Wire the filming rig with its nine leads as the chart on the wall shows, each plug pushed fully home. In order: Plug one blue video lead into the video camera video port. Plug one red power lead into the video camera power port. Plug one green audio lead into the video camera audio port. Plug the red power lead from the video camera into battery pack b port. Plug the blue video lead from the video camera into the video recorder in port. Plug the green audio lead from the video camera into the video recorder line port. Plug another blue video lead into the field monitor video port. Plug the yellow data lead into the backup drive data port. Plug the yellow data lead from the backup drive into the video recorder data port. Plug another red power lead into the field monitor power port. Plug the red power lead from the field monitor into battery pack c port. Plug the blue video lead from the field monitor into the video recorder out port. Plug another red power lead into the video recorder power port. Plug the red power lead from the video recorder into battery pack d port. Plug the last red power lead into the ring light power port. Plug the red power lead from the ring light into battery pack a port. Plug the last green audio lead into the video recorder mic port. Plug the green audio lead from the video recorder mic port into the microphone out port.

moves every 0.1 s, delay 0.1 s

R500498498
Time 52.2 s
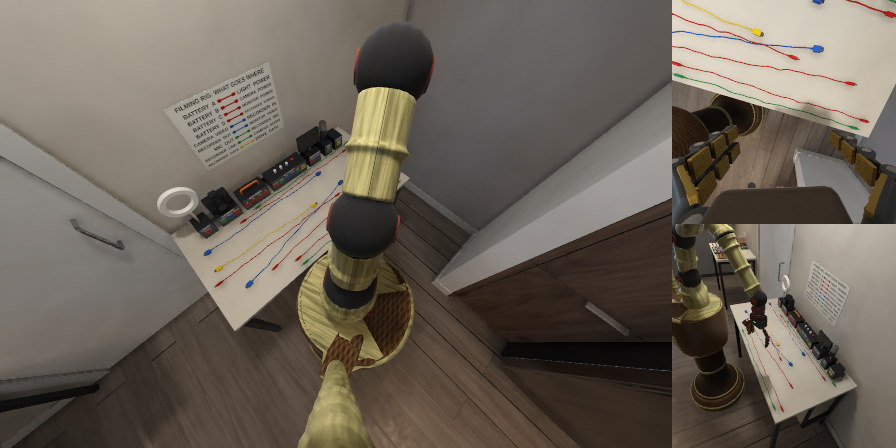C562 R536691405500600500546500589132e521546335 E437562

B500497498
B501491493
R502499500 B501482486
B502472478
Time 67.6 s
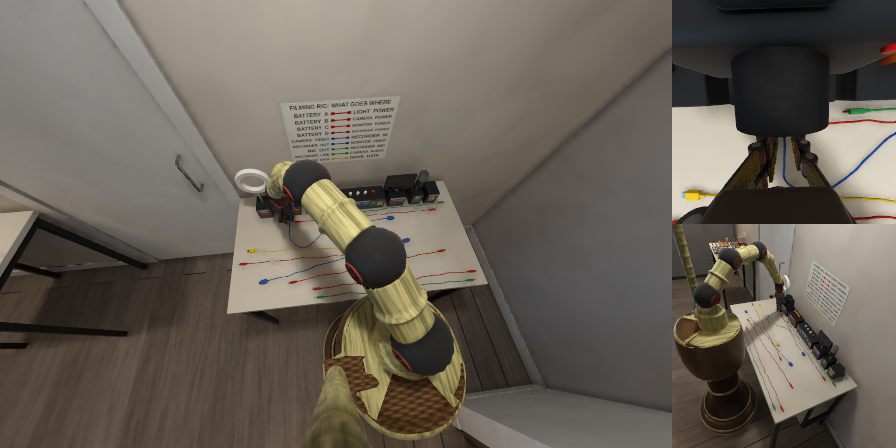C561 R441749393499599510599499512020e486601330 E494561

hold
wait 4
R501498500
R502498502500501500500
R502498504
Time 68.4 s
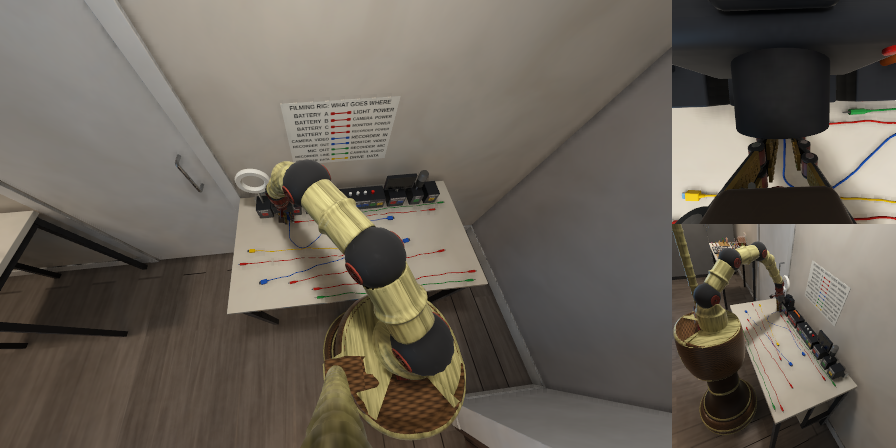C561 R441749393499599510599499512020e486602330 E494561

R501498506
R500497507
R500496507
R500495507
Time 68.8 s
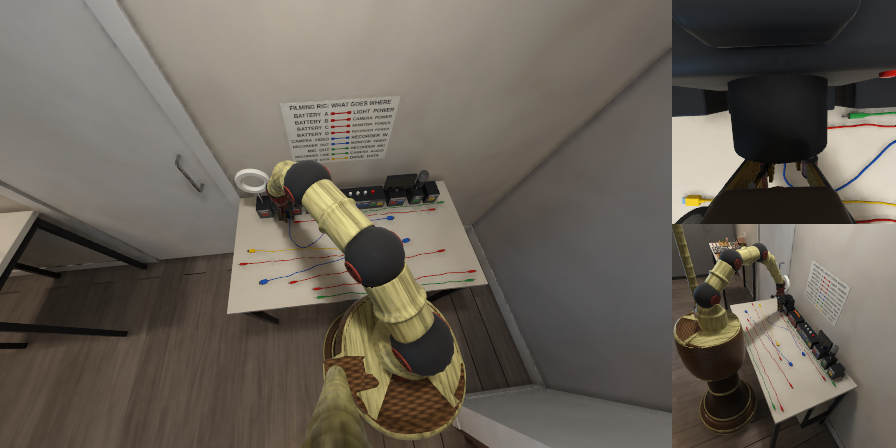C561 R441749395500600509599499511020e486603331 E494561

R500495508
R500494508
R500494508
R500494508
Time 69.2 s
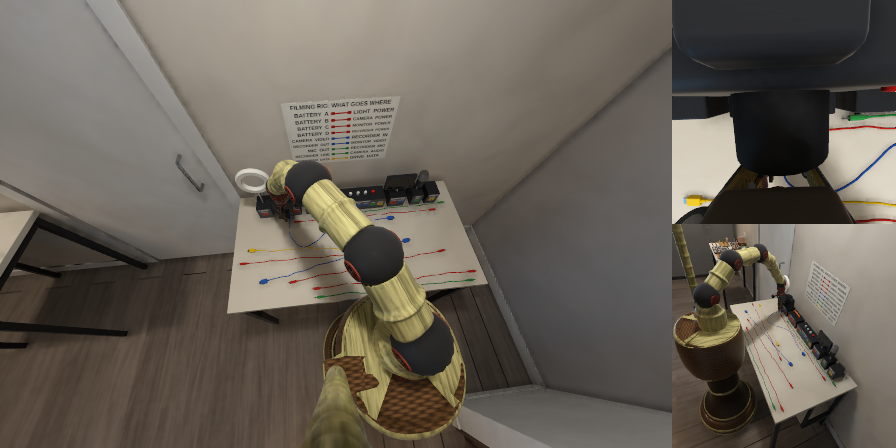C561 R441749397500600508599499511020e487604333 E494561

R500494509
hold
hold
hold
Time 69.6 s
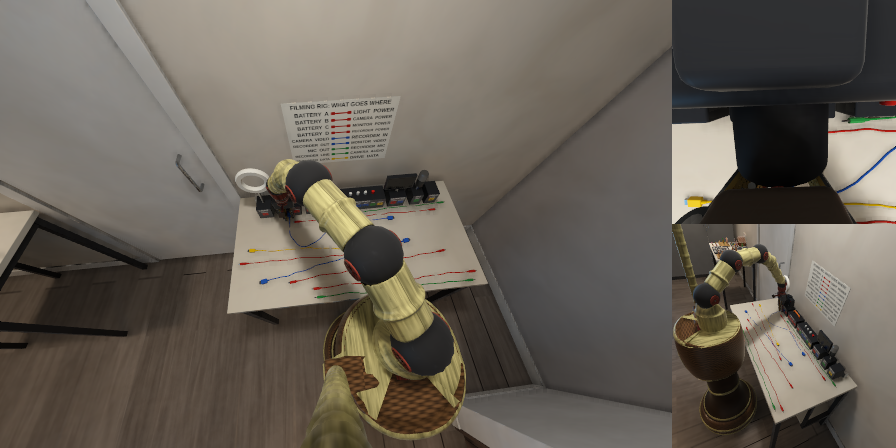C561 R441749398500600508599500511020e487605333 E494561

R501496502502500501510
R501497499502500501508
R502498498
R502497497
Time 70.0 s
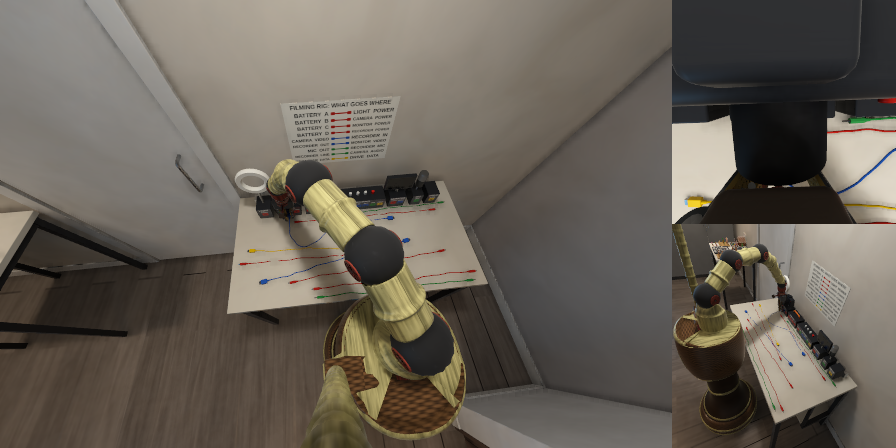C561 R441749397499600509599500511020e487604333 E494561

hold
hold
hold
hold
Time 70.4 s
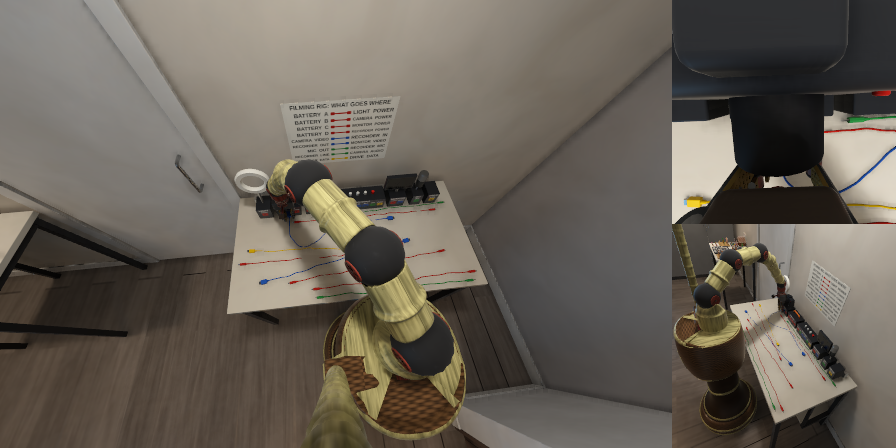C561 R441749397499600510599500511028e487603332 E494561

hold
hold
R501493495
R502487491500499500500
R504482489501492500500
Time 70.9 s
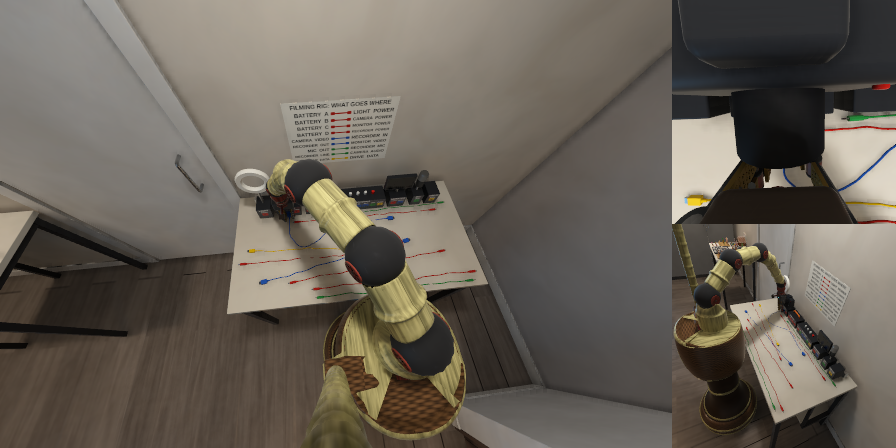C561 R441747395499600510599500511028e487603331 E494561

R506480490500484499493
R506485493500479499500
R506491497500476499500
R506496498499475499500
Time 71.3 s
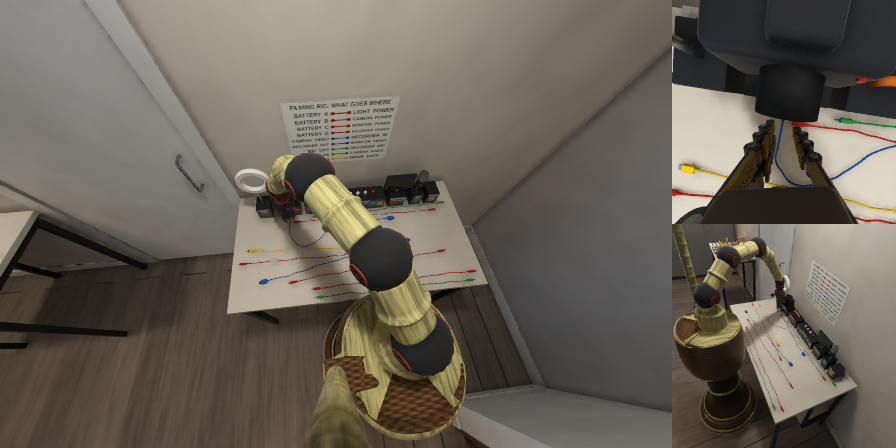C561 R443741393497599510594499535028e488595329 E494561

R506496498499475499500
R506497497500475500500
R506497496501475500500
R506497496501476500500
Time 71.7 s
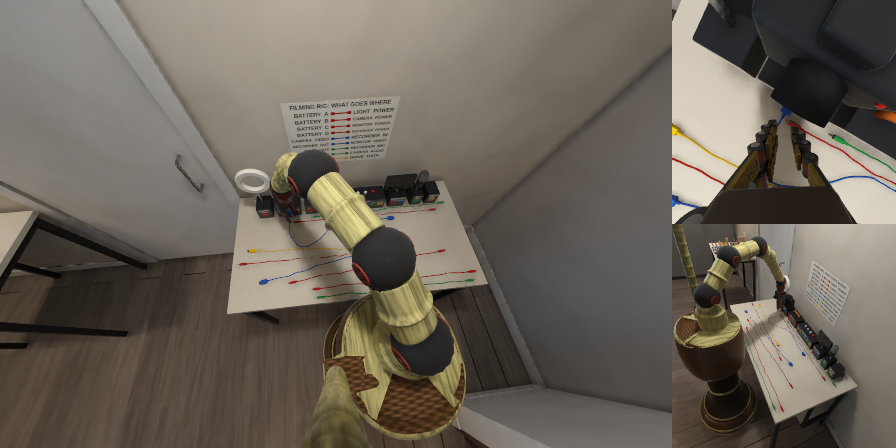C561 R445741392495600508575499566021e491593329 E494561

R506498497500476499500
R506499498500475499500
R506498499500475499500
R507498498500475500500
